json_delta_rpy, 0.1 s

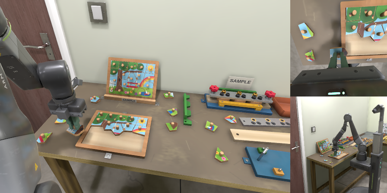R 404 137 870, 0 0 -100, 5 -100 0, 11. Base. Camera 27 -186 1331, 79 12 -60, 16 -99 2

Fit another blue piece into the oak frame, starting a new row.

{"arm": {"position": {"x": 9.3, "y": -14.5, "z": -1.1}, "rotation": {"roll": 0.1, "pitch": 0.1, "yaw": 0.7}, "grip": 0.00}}
